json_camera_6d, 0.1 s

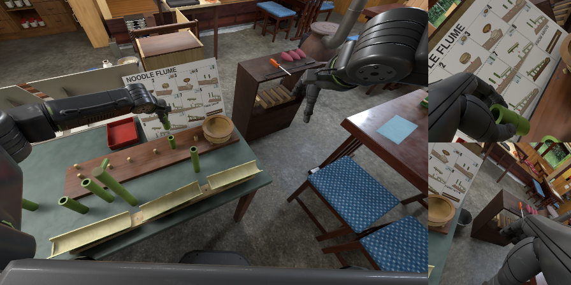R 219 -96 425, 0 61 79, 3 -79 61, 81, tips 13 -10 103, 18 89 104, 3 90 105, -11 90 102, -24 88 86. L -202 -100 685, 2 60 80, -2 80 -60, 19, tips 13 -20 104, 18 -52 106, 3 -52 105, -10 -46 102, -24 -61 92. Base. Camera 631, 0 -60 -80
{"right": {"position": [0.219, -0.096, 0.425], "rotation": [-1.000, -0.023, 0.018, 0.029, -0.795, 0.606], "gripper": 0.081, "thumb": [0.013, -0.010, 0.103], "index": [0.018, 0.089, 0.104], "middle": [0.003, 0.090, 0.105], "ring": [-0.011, 0.090, 0.102], "little": [-0.024, 0.088, 0.086]}, "left": {"position": [-0.202, -0.100, 0.685], "rotation": [1.000, 0.007, -0.029, -0.023, 0.803, -0.596], "gripper": 0.019, "thumb": [0.013, -0.020, 0.104], "index": [0.018, -0.052, 0.106], "middle": [0.003, -0.052, 0.105], "ring": [-0.010, -0.046, 0.102], "little": [-0.024, -0.061, 0.092]}, "base": [0.000, 0.000, 0.000]}

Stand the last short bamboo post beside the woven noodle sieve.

{"right": {"position": [0.219, -0.096, 0.425], "rotation": [-1.000, -0.023, 0.017, 0.029, -0.795, 0.606], "gripper": 0.081, "thumb": [0.013, -0.010, 0.103], "index": [0.018, 0.089, 0.104], "middle": [0.003, 0.090, 0.105], "ring": [-0.011, 0.090, 0.102], "little": [-0.024, 0.088, 0.086]}, "left": {"position": [-0.130, -0.098, 0.695], "rotation": [0.997, 0.050, -0.060, -0.075, 0.805, -0.588], "gripper": 0.004, "thumb": [0.013, -0.034, 0.100], "index": [0.017, -0.045, 0.103], "middle": [0.004, -0.043, 0.102], "ring": [-0.010, -0.046, 0.102], "little": [-0.023, -0.061, 0.092]}, "base": [0.000, 0.000, 0.000]}
